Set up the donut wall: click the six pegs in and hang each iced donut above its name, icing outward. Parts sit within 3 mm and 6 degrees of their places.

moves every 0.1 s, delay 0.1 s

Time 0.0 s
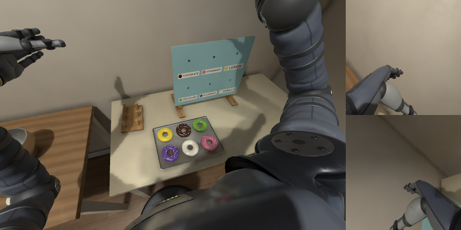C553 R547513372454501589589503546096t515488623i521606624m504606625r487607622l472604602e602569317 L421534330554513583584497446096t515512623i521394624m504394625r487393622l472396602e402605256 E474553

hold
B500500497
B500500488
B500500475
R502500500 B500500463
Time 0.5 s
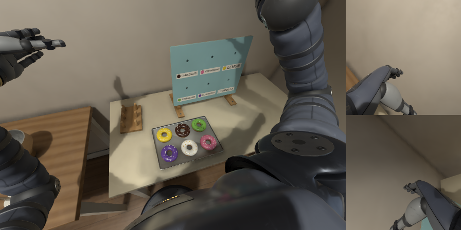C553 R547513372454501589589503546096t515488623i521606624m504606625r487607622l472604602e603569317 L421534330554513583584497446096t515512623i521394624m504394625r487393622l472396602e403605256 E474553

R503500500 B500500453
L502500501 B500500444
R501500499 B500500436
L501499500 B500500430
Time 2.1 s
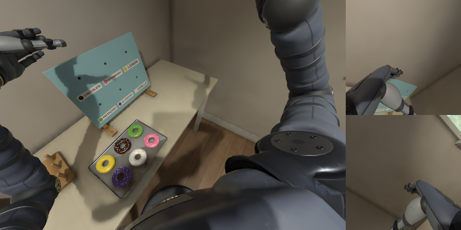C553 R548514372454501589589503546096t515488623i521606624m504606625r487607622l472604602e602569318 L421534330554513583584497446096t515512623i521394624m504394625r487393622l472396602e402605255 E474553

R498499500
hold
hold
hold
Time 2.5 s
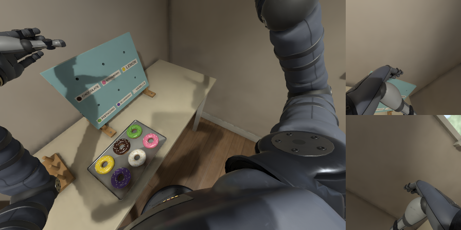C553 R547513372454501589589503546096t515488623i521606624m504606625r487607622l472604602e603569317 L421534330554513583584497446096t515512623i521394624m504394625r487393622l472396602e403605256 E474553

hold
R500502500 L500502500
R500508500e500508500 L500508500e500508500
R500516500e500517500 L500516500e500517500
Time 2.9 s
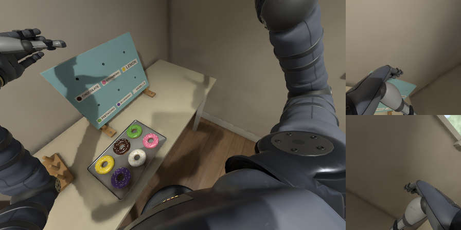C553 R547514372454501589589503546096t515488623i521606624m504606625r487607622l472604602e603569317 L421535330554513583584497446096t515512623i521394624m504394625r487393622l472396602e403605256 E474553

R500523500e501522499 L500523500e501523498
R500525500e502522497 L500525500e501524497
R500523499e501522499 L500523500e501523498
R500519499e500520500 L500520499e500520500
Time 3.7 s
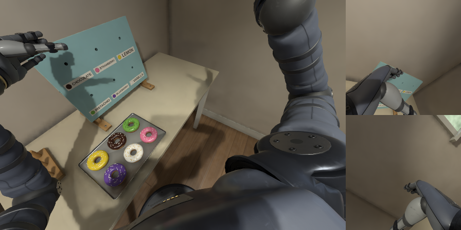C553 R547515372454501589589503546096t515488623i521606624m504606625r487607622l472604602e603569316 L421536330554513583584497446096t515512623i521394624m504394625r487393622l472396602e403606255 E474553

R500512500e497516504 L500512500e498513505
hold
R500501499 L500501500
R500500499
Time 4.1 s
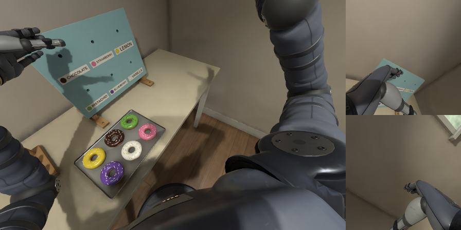C553 R547513372454501589589503546096t515488623i521606624m504606625r487607622l472604602e602570317 L421534330554513583584497446096t515512623i521394624m504394625r487393622l472396602e403605256 E474553

hold
hold
E503499
E520496
L500500499 E550489
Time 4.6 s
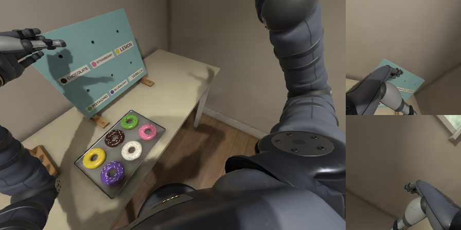C553 R548514372454501589589503546096t515488623i521606624m504606625r487607622l472604602e603570317 L421535331554513583584497446096t515512623i521394624m504394625r487393622l472396602e403605256 E474553

E584481
E613475
E629471
E629471
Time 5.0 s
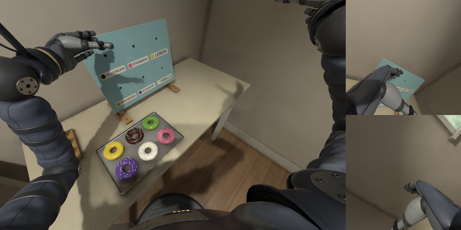C549 R587515350482501598598503518096t515488623i521606624m504606625r487607622l472604602e624571282 L454536348576513564564497424096t515512623i521394624m504394625r487393622l472396602e414607282 E491549

E613475
E583482
hold
hold
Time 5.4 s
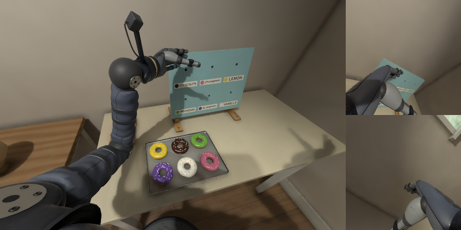C543 R635517291532501595595503468096t515488623i521606624m504606625r487607622l472604602e634574214 L517538353597513519519497402096t515512623i521394624m504394625r487393622l472396602e451609315 E520543

hold
hold
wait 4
Li501500500r500505501
Lm501500500r500528499l501515506
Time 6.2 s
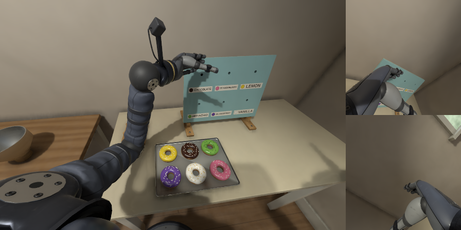C542 R639518281539501592592503461096t515488623i521606624m504606625r487607622l472604602e632574204 L526539351598513512512497401096t515512623i521394624m504394625r487393622l472396602e457609318 E524542

Li502500500m502500500r501560478l505546502
Lr502560452l507564478
Lr503537447l506549454
Lr502510465l503522458
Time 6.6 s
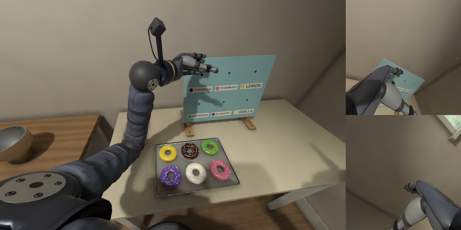C542 R639518281539501592592503461096t515488623i521606624m504606625r487607622l472604602e632574204 L526539351598513512512497401096t515512623i523395624m506394625r488450602l475440605e457609318 E524542

Lr500500487l500501478
Ll500498494
L499500500500502500500t500494501i501510501m500507500r500499499l501499496
L496501501501506501500t500488501i501515501m500512500r500500499
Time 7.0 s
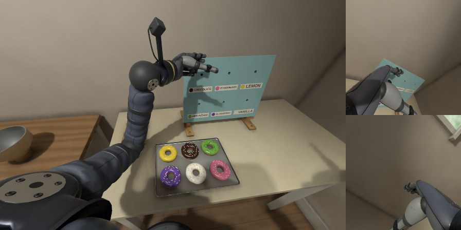C542 R639518281539501592592503461096t515488623i521606624m504606625r487607622l472604602e632574204 L526539351598513512512497401096t515512623i523394624m506394625r490460567l478461563e457609318 E524542

L494502502502510502500i500514501m500512500
L492502502503512503500t500487500i500511500m500512500
L491502502503513503500t500487500i500512500m500512500
L491502502503516503500t500486500i500511500m500512500
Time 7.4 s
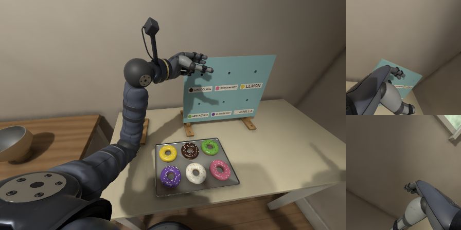C542 R639518281539501592592503461096t515488623i521606624m504606625r487607622l472604602e632574204 L524539352599515499499500400076t515500624i524411626m506407625r490460566l479461560e452609318 E524542

L490502502503518504500t500488500i500504500m500512500
L489502503503518504500t500496500i500504500m500505500
L488502503504518504500t500497500m500504500
L489502502504519505500t500496500i500505500m500503500
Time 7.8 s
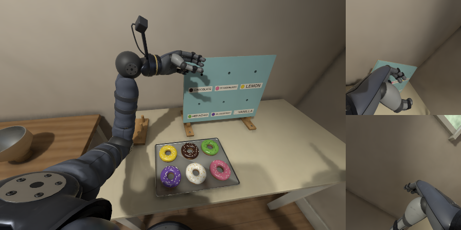C542 R639518281539501592592503461096t515488623i521606624m504606625r487607622l472604602e632574204 L520541352595521475474503403050t515485624i524420626m506421625r490460566l479461560e445607320 E524542

L489502502503519505500t499500500i500501500m501502500
L489502502503518505500t500493499i500504499m500504499r500500499
L489503501504518506500t500501500i500499500m500499500r500499500
L488503501504518506500m500499500
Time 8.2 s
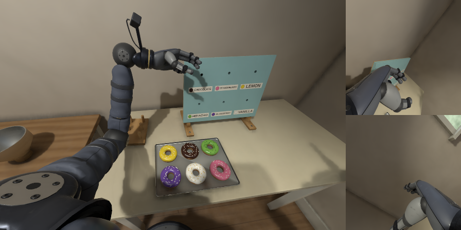C542 R639518281539501592592503461096t515488623i521606624m504606625r487607622l472604602e632574204 L515542352584529454451505413045t515484624i524423626m506423625r490460566l479461560e442602324 E524542

L488503501504518506500r500500501
L489504501504517507500t500501500
L489504501504517508500
L488504501504517508500e493476511
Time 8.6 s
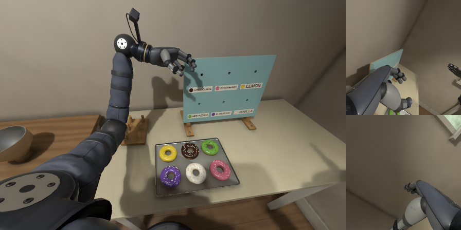C542 R639518281539501592592503461096t515488623i521606624m504606625r487607622l472604602e632574204 L509544351563540434427504432046t515484624i524423626m506423625r490460566l479461560e441594328 E524542

L488504501504517507500e485473510
L487504501504517507500e485471509
L486505500505517508500e486471507
L486506499505517509500e489471506
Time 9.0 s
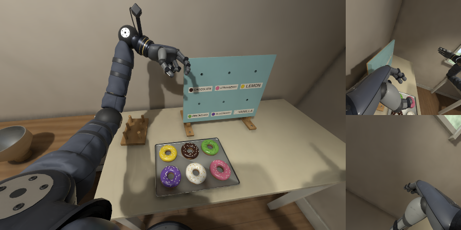C542 R639518281539501592592503461096t515488623i521606624m504606625r487607622l472604602e632574204 L503546351543549424413499451046t515484624i524423626m506423625r490460567l479461560e437583332 E524542

L486506499505516509500e491472505
L485506499506516509500e493473504
L484507499506516509500e490470503
L484508498507516509500e483465500
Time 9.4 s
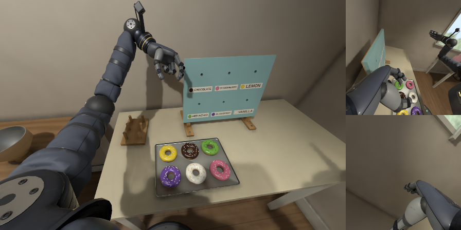C542 R639518281539501592592503461096t515488623i521606624m504606625r487607622l472604602e632574204 L495549351512560421404489476046t515484624i524423626m506423625r490460567l479461560e433571335 E524542

L482509498507515510500e479461498
L480510498508514510500e480459495
L479512498509514509500e482463493
L477514497510514509500e481468490
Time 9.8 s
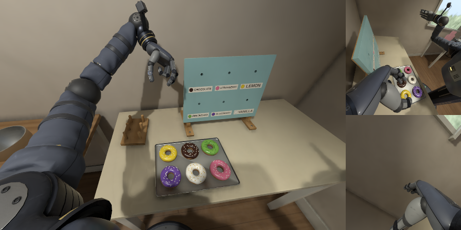C542 R639518281539501592592503461096t515488623i521606624m504606625r487607622l472604602e632573204 L487553350489567426403478495046t515484624i524423626m506423625r490460567l479461560e425554334 E524542

L474516496511513509500e480476489
L472518496513512507500e478486489
L471520496515511505500e474493487
L470521495516510502500e469497484
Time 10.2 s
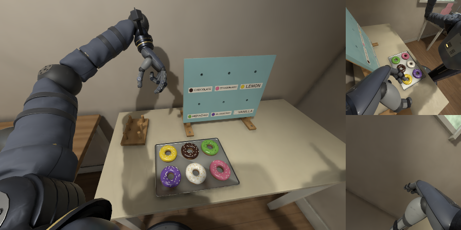C542 R639518281539501592592503461096t515488623i521606624m504606625r487607622l472604602e632574203 L474560349464575445407464511046t515484624i524423626m506423625r490460567l479461560e416544330 E524542

L470522494517508499500
L471522494517507496500
L473521495517507494500
L475521495516507492500
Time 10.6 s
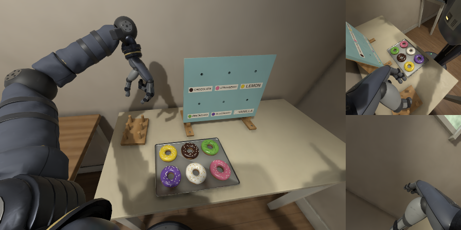C542 R639518281539501592592503461096t515488623i521606624m504606625r487607622l472604602e632573204 L461570348459586470409461513046t515484624i524423626m506423625r490460567l479461560e402545322 E524542

L477521495515507491500
L479521495514507490500
L481520496514507488500
L483520496513508488500
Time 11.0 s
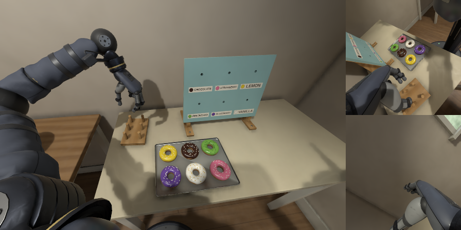C542 R639517281539501592592503461096t515488623i521606624m504606625r487607622l472604602e633573204 L452579347467594493406468515046t515484624i524423626m506423625r490460567l479461560e387551309 E524542

L484520496513508488500
L485520496513508488500
L486520496513508488500
L488521496513508489500
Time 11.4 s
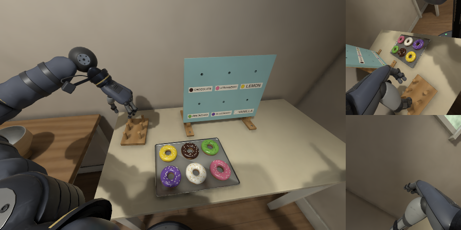C542 R639517281539501592592503461096t515488623i521606624m504606625r487607622l472604602e633573204 L445589346487598518404483522046t515484624i524423626m506423625r490460567l479461560e375555292 E524542

L489521497513509489500
L490521497513509489500
L491522497513508489500
L492522497514508490500
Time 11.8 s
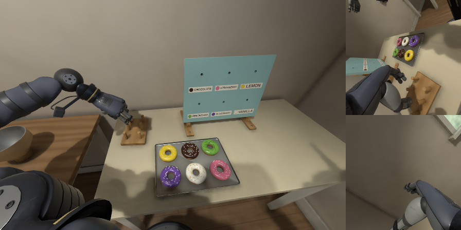C542 R639517281539501592592503461096t515488623i521606624m504606625r487607622l472604602e633573204 L441598345507593537405494532046t515484624i524423626m506423625r490460567l479461560e369557276 E524542

L493522498515508490500
L495521498516507491500
L496520498515506492500
L498516498512504494500e499511484
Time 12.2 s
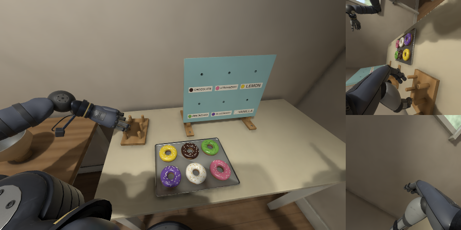C542 R639517281539501592592503461096t515488623i521606624m504606625r487607622l472604602e633573204 L439607345525580555409500541046t515484624i524423626m506423625r490460567l479461560e367559264 E524542

L499510499509502496500
L500505500
L500501500501501499500
L500500500
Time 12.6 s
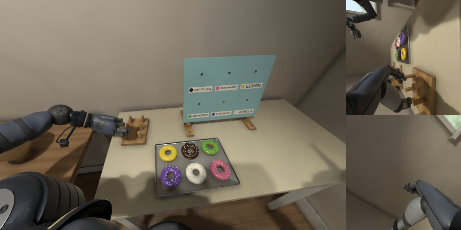C542 R639518281539501592592503461096t515488623i521606624m504606625r487607622l472604602e633574204 L438611345532570564411500545046t515484624i524423626m506423625r490460567l479461560e367562259 E524542

hold
L500503499t500495500i500506500m500505500
L501510498
L501517498i500506500m500505500
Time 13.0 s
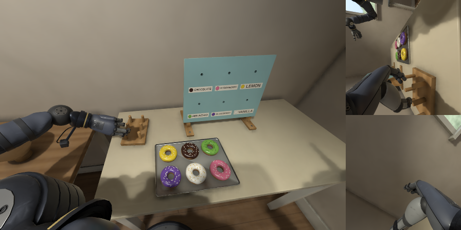C542 R639518281539501592592503461096t515488623i521606624m504606625r487607622l472604602e633574204 L438612345533570564411500545044t515483624i524424626m506423625r490460567l479461560e367562259 E524542

L501520499t500496500i500506500m500505500
L500519499t500497500i500506500m500505500
L500513499t500497500i500506500m500505500
L500507500t500496500i500506500m500505500
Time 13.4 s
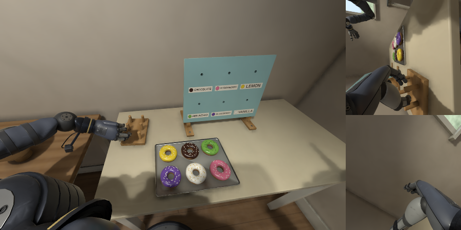C542 R639518281539501592592503461096t515488623i521606624m504606625r487607622l472604602e633574204 L439619344533570564411500545033t515478624i524431626m506429625r490460567l479461560e367563260 E524542

Lt500496500i500506500m500505500
Lt500496500i500506500m500505500
Lt500496500i500506500m500505500
Lt500496500i500506500m500505500
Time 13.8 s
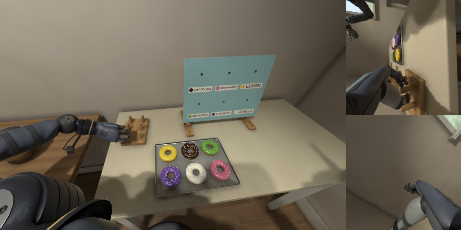C542 R639518281539501592592503461096t515488623i521606624m504606625r487607622l472604602e633573204 L439622344533570564411500545020t515473624i524439626m506436625r490460567l479461560e367563261 E524542

Lt500496500i500506500m500505500
Lt500496500i500507499m500505500
Lt499500500i500502499m500505500
Lm500505500
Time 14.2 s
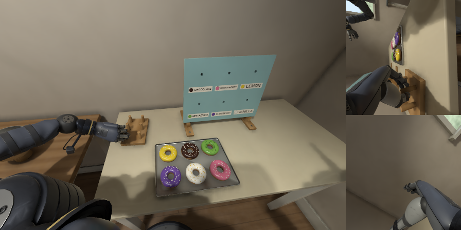C542 R639518281539501592592503461096t515488623i521606624m504606625r487607622l472604602e633574204 L439622344533570564411500545011t515470625i524445626m506442625r490460567l479461560e367563261 E524542

Lm500505500
Lt501494499i499503499m500501499r500500499
L500495500t501488498i499505499m500502498r500500497l500500498
L500483500t501490498i499504499m500501498l501500497
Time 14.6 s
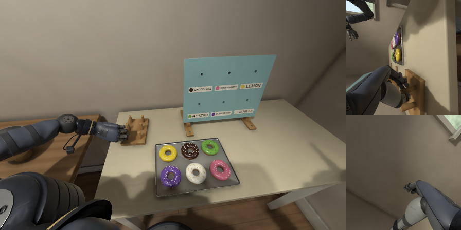C542 R639518281539501592592503461096t515488623i521606624m504606625r487607622l472604602e633574204 L439622344533570564411500545011t515472625i524446625m506446626r490460566l479461560e367563261 E524542

L505471500501501501500m500503498r500500497
L517463500504502503500i499505498r500500497l501500497
L530462500507503504500r500500497
L540468501510504505500
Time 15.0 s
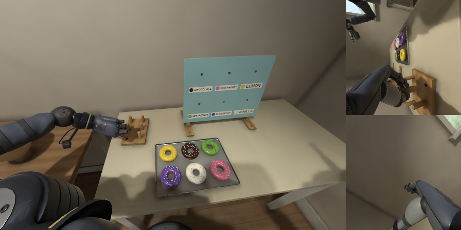C542 R639518281539501592592503461096t515488623i521606624m504606625r487607622l472604602e633574204 L442611344532569565412497547009t515469625i524446626m507444625r490460563l479461557e367561260 E524542

L547476502511505506500t501491498r500499497l500499498
L551481502511506507500
L552485502512506507500t502490497i498505498m499505498l500499498
L553488502512506506500r500499498l500499498
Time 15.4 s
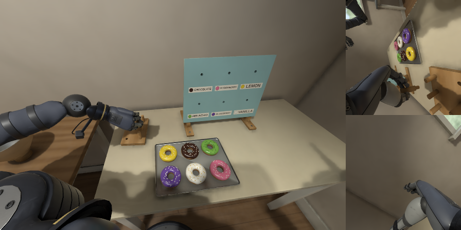C542 R639518281539501592592503461096t515488623i521606624m504606625r487607622l472604602e633574204 L461599345531562573416481551009t515469625i524447625m507444625r490460560l479460554e368558273 E524542

L553490502512505506500r500499498
L553492502511505507500
L553493502511505506500
L553494503512505506500i499506498m500504498r499499499l500499499e543495555
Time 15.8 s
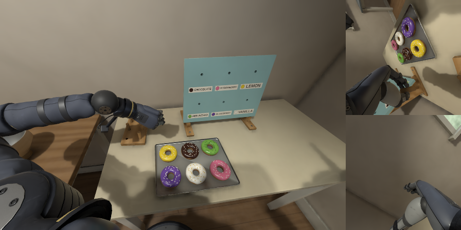C542 R639518281539501592592503461096t515488623i521606624m504606625r487607622l472604602e633573204 L484594347531551580424464553008t515469624i524446625m506445625r490459557l478459552e378557297 E524542

L554495503512506507500e548491553
L554496503512506507500
L553498504512505507500
L553498504512505506500
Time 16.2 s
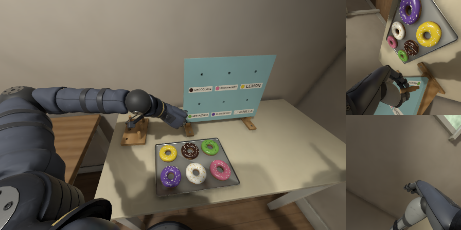C542 R639518281539501592592503461096t515488623i521606624m504606625r487607622l472604602e633573204 L508591348534540585433447552008t515469624i524447625m506445625r490458557l478458551e399554320 E524542

L554499503511506506500
L554499504511506507500
L553500504512506507500
L553501505512506507500
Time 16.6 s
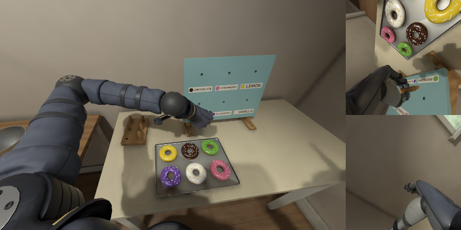C542 R639518281539501592592503461096t515488623i521606624m504606625r487607622l472604602e633573204 L531590350537529588443432546008t515469624i524447625m506445625r490458557l478458551e425553334 E524542

L553501505511506507500e557494507
L553501506511506506500e556492502
L553502507512506506500
L553502508512506507500
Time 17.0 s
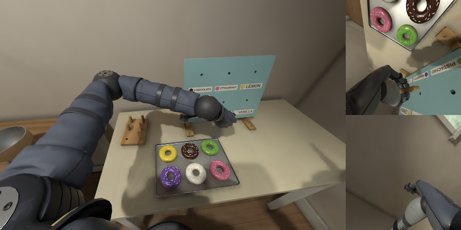C542 R639518281539501592592503461096t515488623i521606624m504606625r487607622l472604602e632574203 L555591353542518589454420538008t515469624i524447625m506445625r490458557l478458551e450551337 E524542

L552503508511506507500
L552504510511506507500
L551505512511506506500
L550505516510505505500
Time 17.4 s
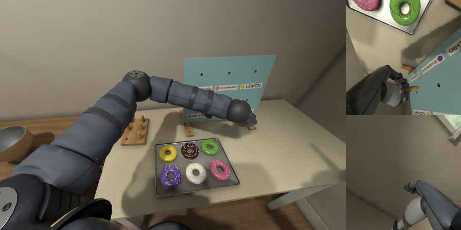C542 R639518281539501592592503461096t515488623i521606624m504606625r487607622l472604602e632574204 L578591357548507587466410526008t515469624i524447625m506445625r490458557l478458551e473550333 E524542

L542506520508504505500e537514483
L526506523505503503500e522520490
L510505521e508517496
L500503513e501508500
